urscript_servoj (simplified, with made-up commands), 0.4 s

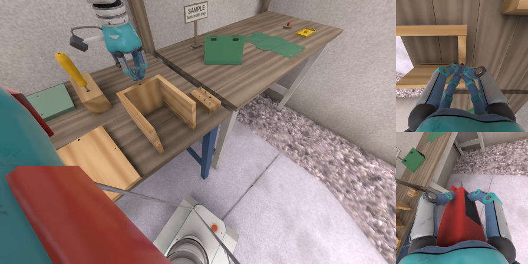R joints -18 57 -12 124 -132 29 -11, 378 -330 1023, 72 41 -56, -39 -43 -81, 34, tips 0 -24 122, 22 0 122, 0 23 122, -25 0 122. L joints 41 84 -69 120 73 -65 -9, 327 401 1001, -1 1 -100, -53 85 1, 1, tips 0 6 123, 8 0 123, 0 -8 123, -7 0 122. Torso joints 643. Base. Head 35 55. Camera 135 41 1227, 47 33 -82, 57 -82 0
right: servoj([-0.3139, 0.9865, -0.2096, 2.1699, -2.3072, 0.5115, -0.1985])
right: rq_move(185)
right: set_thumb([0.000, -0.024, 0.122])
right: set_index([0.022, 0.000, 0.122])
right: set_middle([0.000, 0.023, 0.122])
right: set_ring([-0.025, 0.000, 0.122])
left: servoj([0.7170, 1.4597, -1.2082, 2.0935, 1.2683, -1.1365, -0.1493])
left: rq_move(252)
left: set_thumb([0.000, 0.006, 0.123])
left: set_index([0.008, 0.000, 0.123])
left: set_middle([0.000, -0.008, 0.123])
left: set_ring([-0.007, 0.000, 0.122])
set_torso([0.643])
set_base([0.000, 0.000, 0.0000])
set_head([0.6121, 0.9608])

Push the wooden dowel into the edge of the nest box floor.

right: servoj([-0.3150, 0.9875, -0.2078, 2.1725, -2.3075, 0.5133, -0.1968])
right: rq_move(216)
right: set_thumb([0.000, 0.014, 0.090])
right: set_index([-0.025, 0.000, 0.073])
right: set_middle([0.000, -0.025, 0.073])
right: set_ring([0.025, 0.000, 0.072])
left: servoj([0.7135, 1.4588, -1.2094, 2.0895, 1.2656, -1.1321, -0.1520])
left: rq_move(255)
left: set_thumb([0.001, -0.012, 0.111])
left: set_index([-0.019, -0.002, 0.102])
left: set_middle([0.002, 0.022, 0.098])
left: set_ring([0.018, -0.002, 0.103])
set_base([0.000, 0.000, -0.0005])
